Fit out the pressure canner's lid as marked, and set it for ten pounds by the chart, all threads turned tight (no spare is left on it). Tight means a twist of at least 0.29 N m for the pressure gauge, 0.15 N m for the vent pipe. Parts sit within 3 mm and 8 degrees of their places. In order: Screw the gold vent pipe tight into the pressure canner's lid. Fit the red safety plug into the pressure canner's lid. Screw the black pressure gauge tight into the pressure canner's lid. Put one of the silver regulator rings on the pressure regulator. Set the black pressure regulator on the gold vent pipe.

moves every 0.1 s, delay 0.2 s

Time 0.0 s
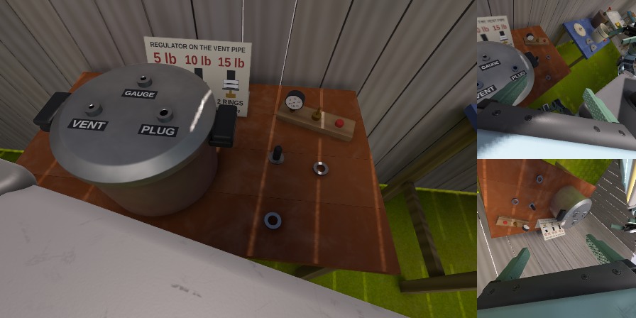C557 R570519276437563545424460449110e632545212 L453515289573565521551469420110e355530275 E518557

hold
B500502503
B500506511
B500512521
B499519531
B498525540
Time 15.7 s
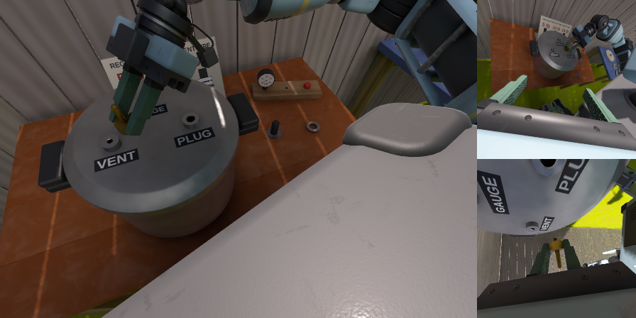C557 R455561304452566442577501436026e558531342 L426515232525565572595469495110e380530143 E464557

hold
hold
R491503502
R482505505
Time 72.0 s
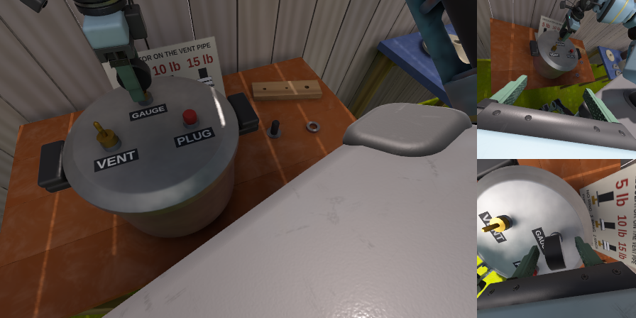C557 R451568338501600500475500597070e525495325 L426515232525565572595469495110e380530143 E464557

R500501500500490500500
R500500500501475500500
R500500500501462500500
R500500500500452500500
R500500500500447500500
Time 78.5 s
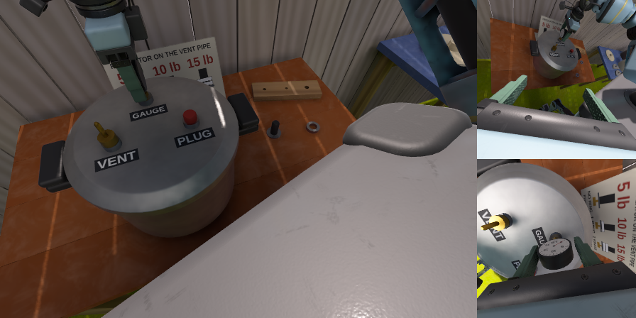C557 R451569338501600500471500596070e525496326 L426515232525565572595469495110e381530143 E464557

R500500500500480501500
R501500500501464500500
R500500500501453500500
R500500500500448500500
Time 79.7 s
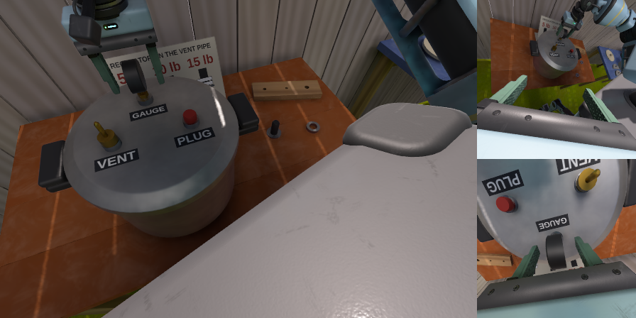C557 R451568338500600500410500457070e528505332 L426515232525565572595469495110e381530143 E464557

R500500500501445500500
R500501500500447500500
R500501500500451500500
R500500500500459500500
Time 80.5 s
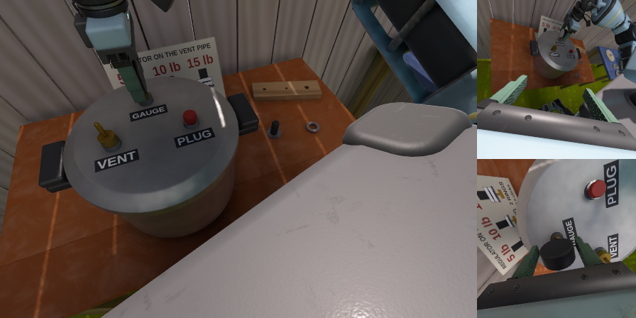C557 R451569338500600500528500404070e528512335 L426515232525565572595469495110e381530143 E464557

R500500500500500500460
R500500500500500500460
R500500502500501501460
R500500501500504500490e501494498
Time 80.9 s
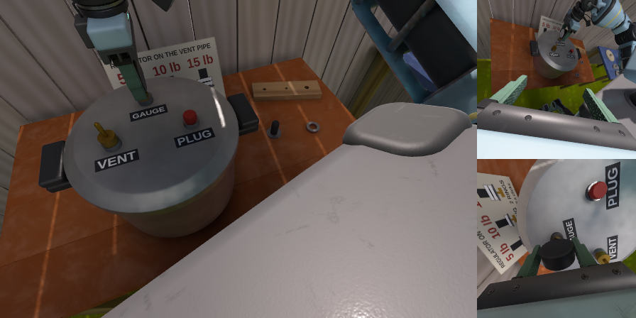C557 R451569337500600500530500404055e528512335 L426515232525565572595469495110e381530143 E464557

R500500501500519500490e500494498
R500500501500536500490
R500500502500547500500
R500500502500553500500
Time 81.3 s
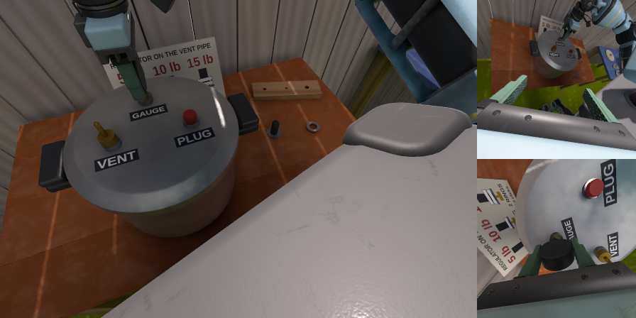C557 R451569337500600499518499402055e528511334 L426515232525565572595469495110e381530143 E464557

R500500502500556500500e499490496
R500500502500556500500
R500500502500556500500
R500500502499556500500
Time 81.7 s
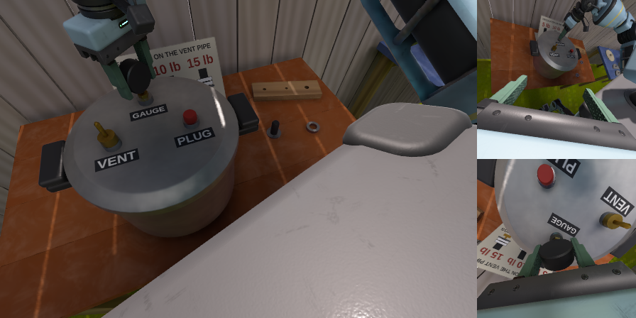C557 R451569337499600500446500416055e528508333 L426515232525565572595469495110e381530143 E464557

R500500502499556500500e497488494
R500500502499557500500
R500500502499557500500
R500500502499556500500
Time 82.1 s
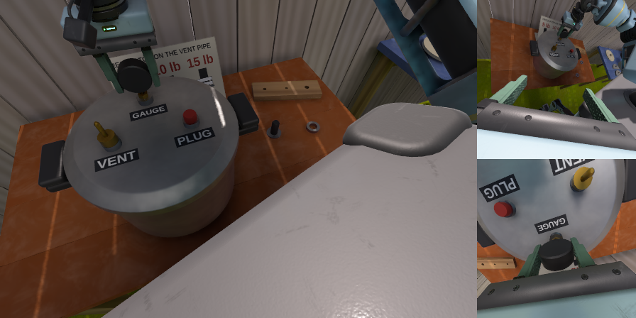C557 R451569337500600501401500483055e528504331 L426515232525565572595469495110e381530143 E464557

R500500502499556500500
R500500502499555500500
R500500502499550501500
R500500501499541501500
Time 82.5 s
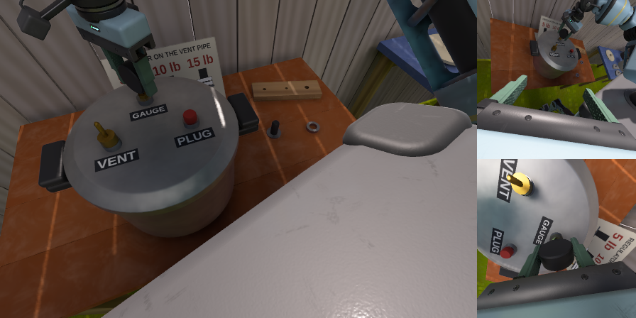C557 R451569337501600501422500562055e526499328 L426515232525565572595469495110e381530143 E464557

R500500501499524501500
hold
hold
R500500501499500501515
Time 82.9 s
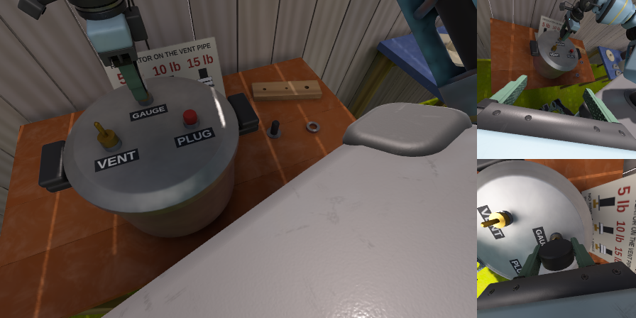C557 R451569337501600501468499595055e525497326 L426515232525565572595469495110e381530143 E464557

hold
hold
hold
hold
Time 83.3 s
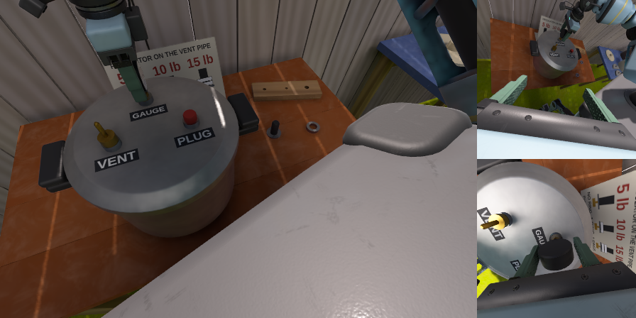C557 R451569338501600501469499595070e525497326 L426515232525565572595469495110e381530143 E464557

R500500500500489500500
R500500500500472500500e501503502
R501500501500458500500
R500500500501450500500
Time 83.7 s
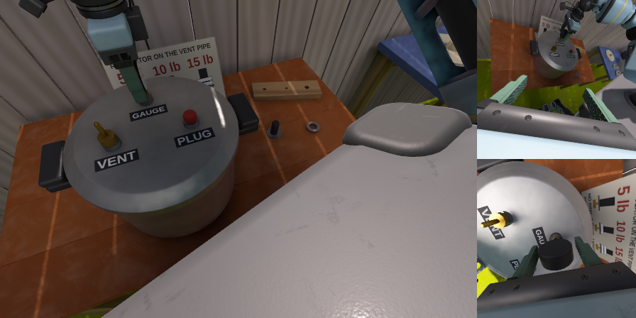C557 R451569338500600500463500593070e526497327 L426515232525565572595469495110e381530143 E464557

R500500500501446500500
R500500500500445500500
R500500500500445500500
R500500500500445500500e502507504
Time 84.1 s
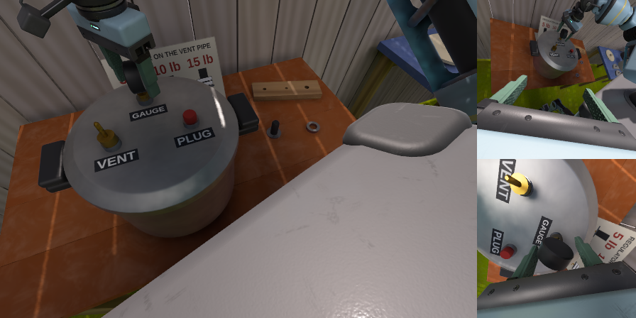C557 R451569338500600501411500546070e527501329 L426515232525565572595469495110e381530143 E464557

R500500500500444500500
R500500500501445501500
R500501500501445501500
R500500500500445500500
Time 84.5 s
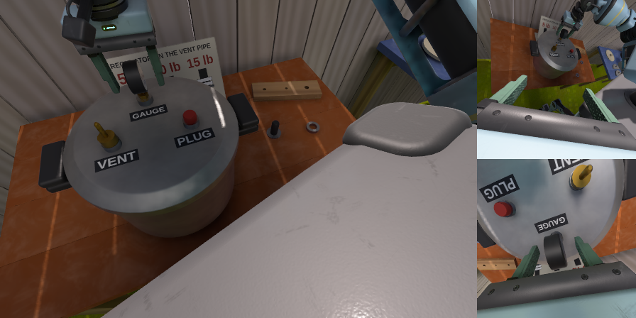C557 R451569338500600500406500465070e528505332 L426515232525565572595469495110e381530143 E464557

R500500500500445500500e500508503
R500500500500445500500
R500500500501448500500 L500500500
R500500500501453501500
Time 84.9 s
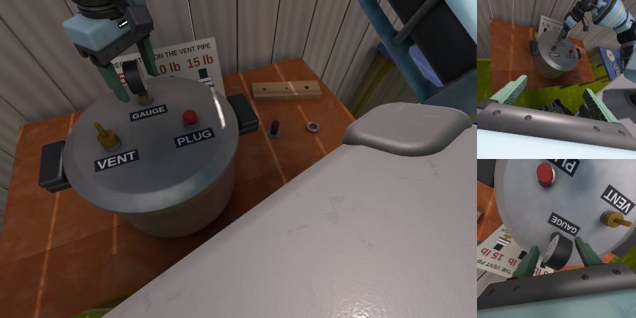C557 R451569338500600500463500407070e528509333 L426515232525565572595469495110e381530143 E464557

R500500500500468500500e501503501
R500500500500486500500
R500499500500497500500
R500500500500500500460
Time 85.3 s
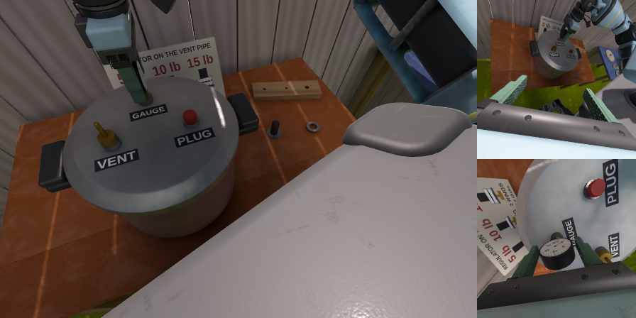C557 R451569338500600500528500404070e528512334 L426515232525565572595469495110e381530143 E464557

R500500500500501500460
R500500500500501500460
R500500501500500500490
R500500501500500500490
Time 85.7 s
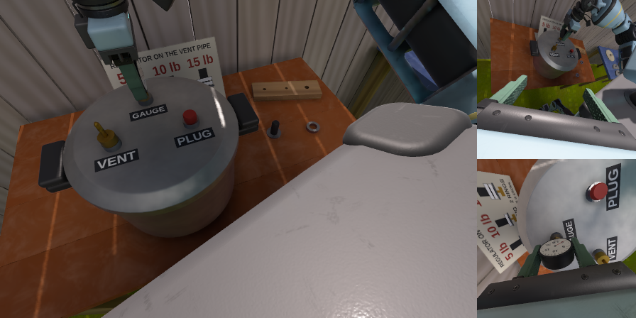C557 R451569337500600500531500405055e528512334 L426515232525565572595469495110e381530143 E464557

R500500501500506500490
R500501501500516500500
R499501501500531500500
R499501501500545500500e499492497
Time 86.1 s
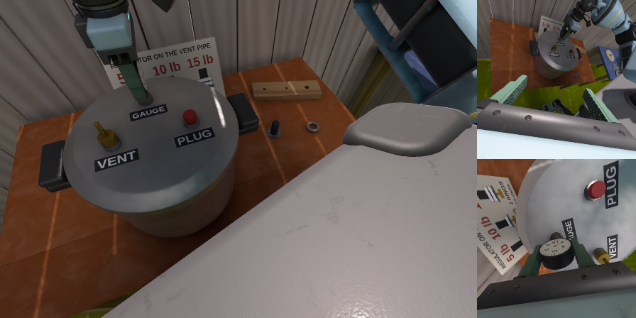C557 R451569337500600500525500403055e529512334 L426515232525565572595469495110e381530143 E464557

R499501502500553500500
R499501502499556500500
R499501502499554500500
R500501502499550500500e499491496
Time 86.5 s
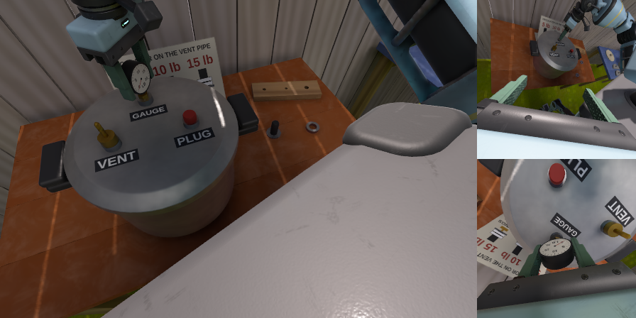C557 R451569337500600500459500409055e528509334 L426515232525565572595469495110e381530143 E464557

R500501502499542500500
R500501502499531500500
R500501502499521500500
R500501502499513500500
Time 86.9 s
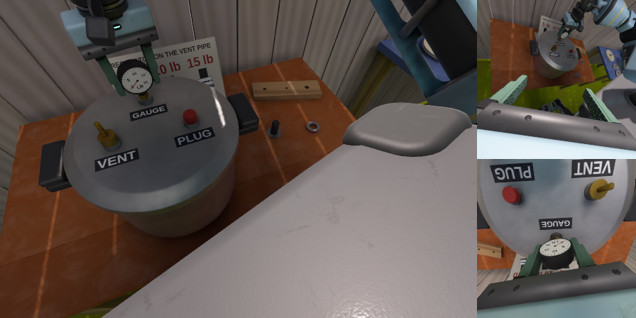C557 R451569337500600501411500454055e528506332 L426515232525565572595469495110e381530143 E464557

R500501502499508500500
hold
hold
R500501502499505500515
hold
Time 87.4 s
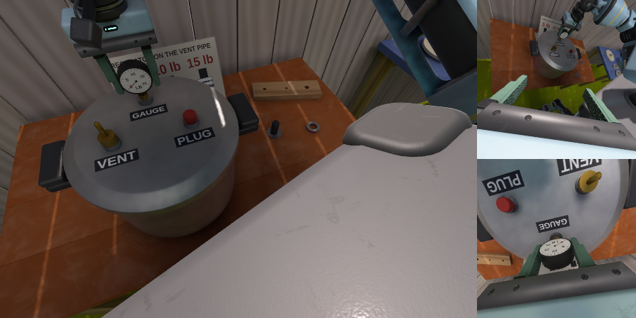C557 R451569337500600501406500465055e528505332 L426515232525565572595469495110e381530143 E464557

hold
hold
hold
hold
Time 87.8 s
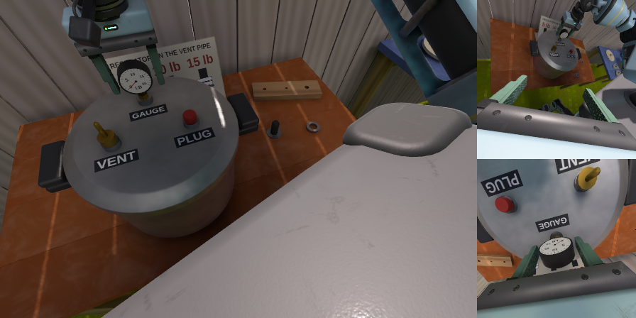C557 R451569338500600500405500468070e528505331 L426515232525565572595469495110e381530143 E464557

hold
R500490500
R500478500500500500490
R500470499501499501500
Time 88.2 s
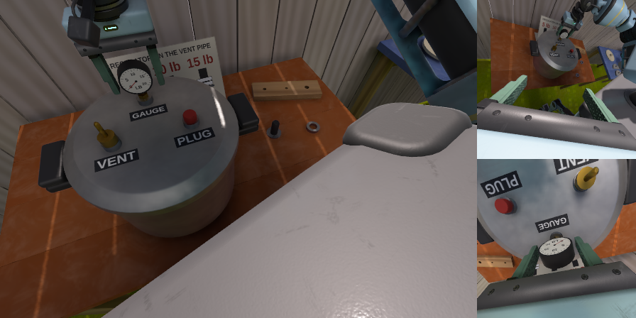C557 R451569338500600500405500469070e528505331 L426515232525565572595469495110e381530143 E464557

R503467500501497501500
R517469505502491500500
R533475511505483500500
R547489515508476501500e550491508
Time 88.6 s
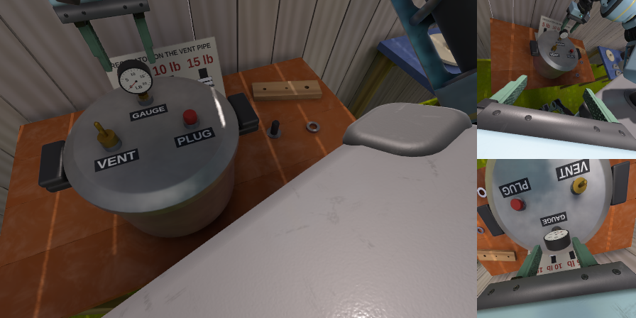C557 R452556338499600501406500466060e529500330 L426515232525565572595468495110e381530143 E464557

R555502517510471500500
R556512517511467499500
R555517517513464497500e561524511
R554520518514462495500e559526506
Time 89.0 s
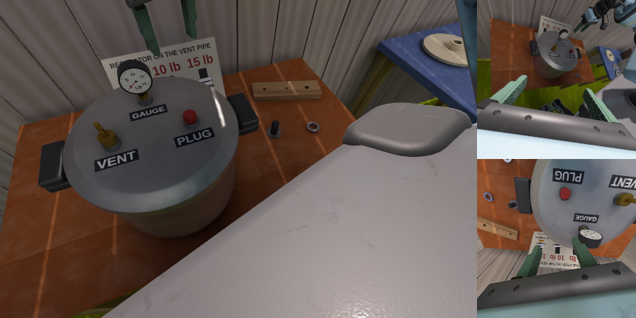C557 R473552344496599513426506433060e549497333 L426515232525565572595468495110e381530143 E464557

R552522518514461493500
R550523516514461491500
R548525515514461489500e552534493
R546526515514461487500
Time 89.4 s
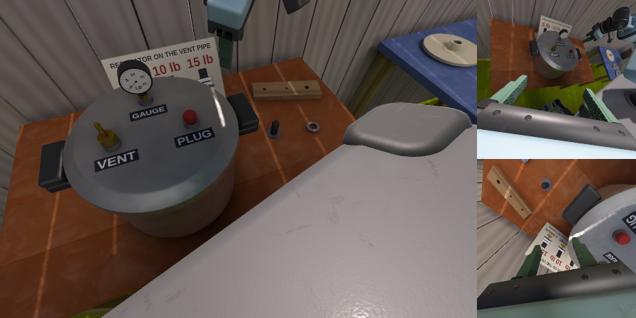C557 R497561351491595530475527407060e576507334 L426515232525565572595468495110e381530143 E464557

R546528515513461486500
R545530514512462484500
R544533513511462482500
R544536512509462481500
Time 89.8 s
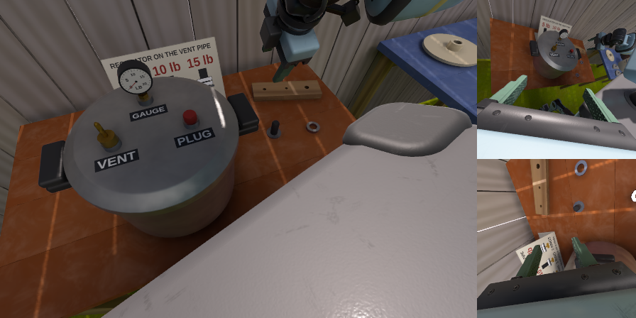C557 R517573357488590543536544418060e598522329 L426515232525565572595468495110e381530143 E464557

R543539511507462480500
R541542511506463481500
R539544511505465481500
R535547509505468482500
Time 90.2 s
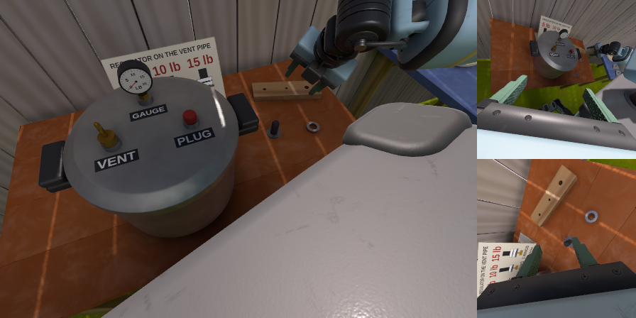C557 R536589362487588546585534459060e615535316 L426515232525565572595468495110e381530143 E464557

R530549508505471484500
R523547506504476487500
R516543505503481490500
R509537503502485492500
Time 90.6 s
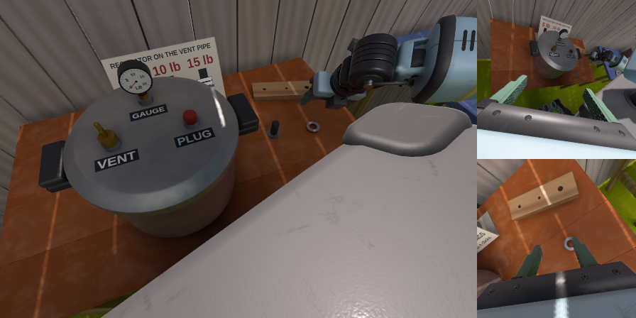C557 R551610366488588546599511504060e623540307 L426515232525565572595469495110e381530143 E464557

R505530501501490494500
R502521500501495497500
R500514500501498499500
R500507500500499500500
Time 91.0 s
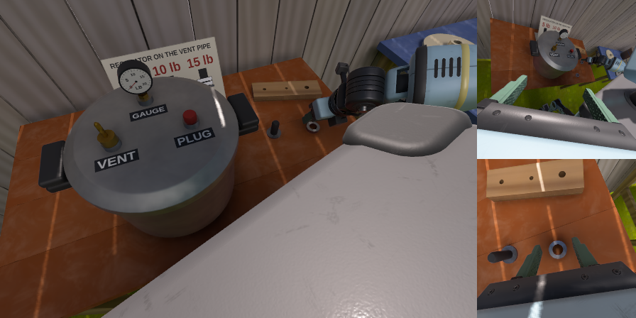C557 R554625367488588546597501524060e622540309 L426515232525565572595469495110e381530143 E464557

hold
hold
hold
R499503498
R498506497
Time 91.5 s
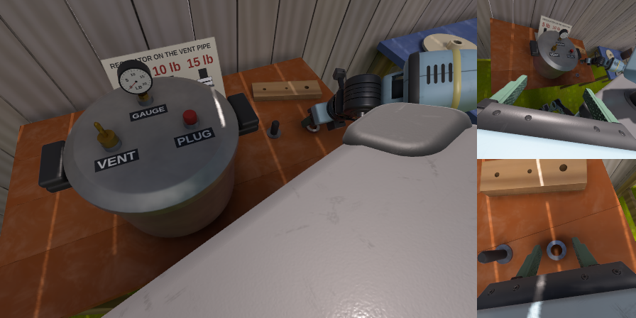C557 R554628367487588546597500526060e620541310 L426515232525565572595469495110e381530143 E464557

R498507498
R500506499
hold
R500501500
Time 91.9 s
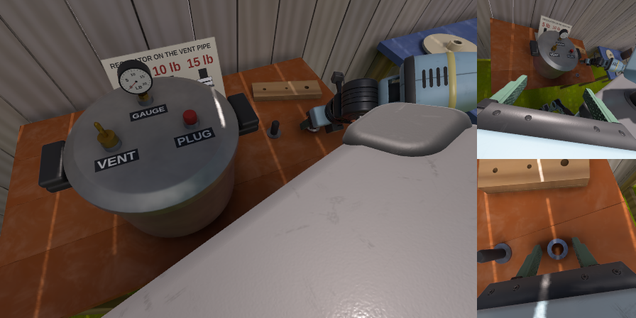C557 R554630366487588546597500526060e620541312 L426515232525565572595469495110e381530143 E464557

hold
R500500500500500500460
R500500500500500500460
R500500500500500500460
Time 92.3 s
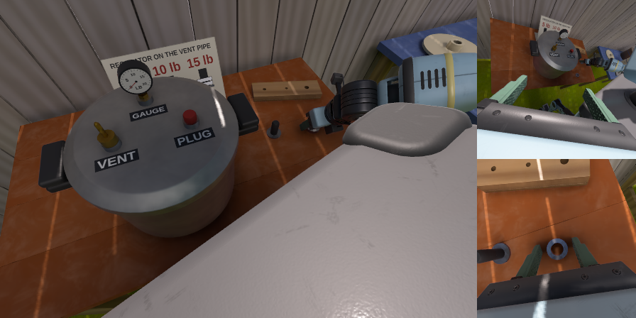C557 R554631366487588546597500526057e619541312 L426515232525565572595469495110e381530143 E464557

R500500500500500500461
hold
hold
R499495499
R496485499500499500500
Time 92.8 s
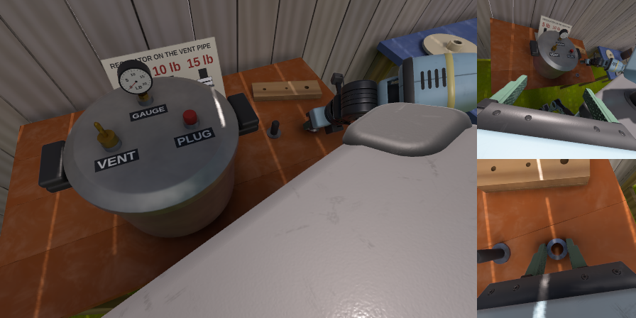C557 R554631366487588546597500526038e619541312 L426515232525565572595469495110e381530143 E464557

R484476498500496500500
R468472495500491499500
R455473493500487499500
R451477492500485500500
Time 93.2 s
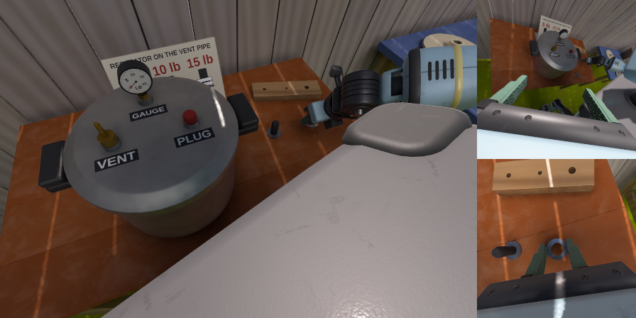C557 R549623365486588545595500530038e620540311 L426515232525565572595469495110e381530143 E464557

R455482492500487500500
R462488493500490501500
R473496496500494501500
R485504498500497500500
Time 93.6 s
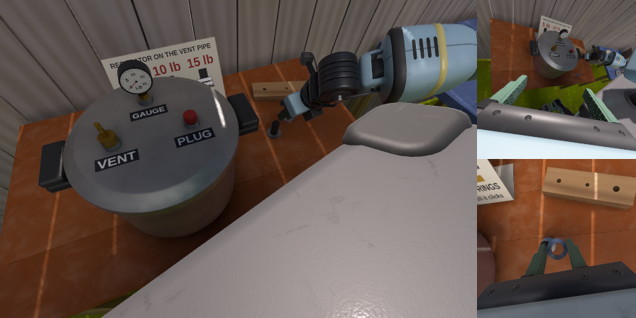C557 R529614362477588542588500548038e613539319 L426515232525565572595469495110e381530143 E464557

R493506499
R498504499500499500500
hold
R501500500
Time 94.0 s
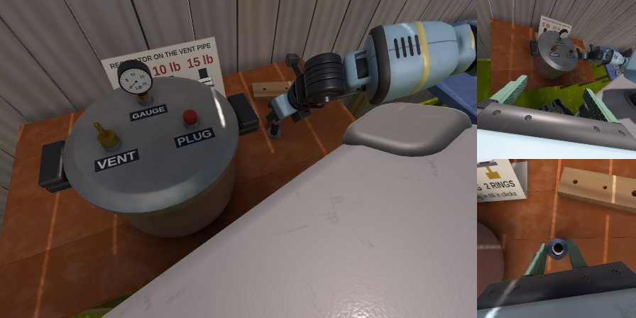C557 R523615361475588541585500552038e607539324 L426515232525565572595469495110e381530143 E464557

hold
hold
R500504502
R500509503
R500511501
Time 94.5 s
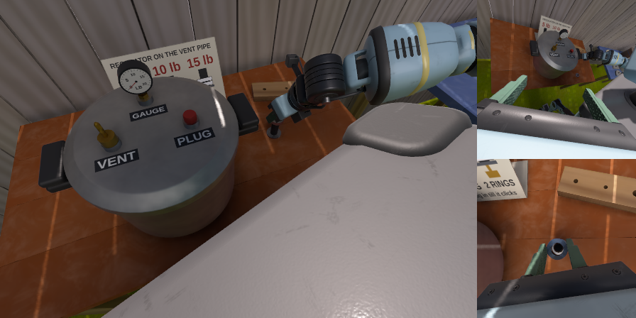C557 R523615361475588540585500553038e607539324 L426515232525565572595469495110e381530143 E464557

R501510500
R501513500
R500517500
R500519500
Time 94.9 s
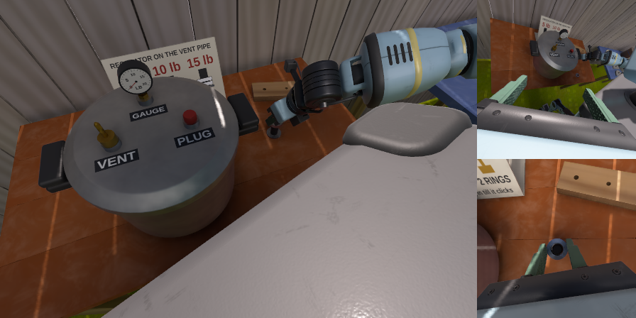C557 R523620362475588540585500553038e606540325 L426515232525565572595469495110e381530143 E464557

R500517501
R500513500
R500509500
R500505500
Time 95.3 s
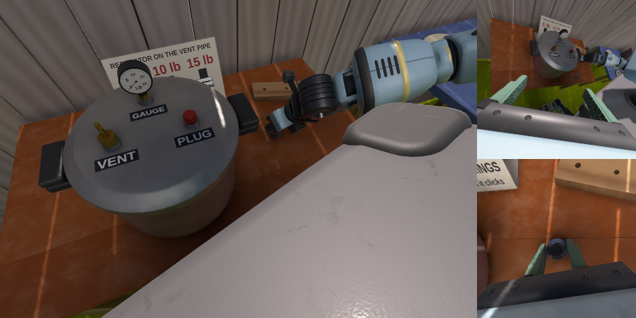C557 R523627362475588540585500553038e604542326 L426515232525565572595469495110e381530143 E464557

hold
hold
R500500500500500500514
hold
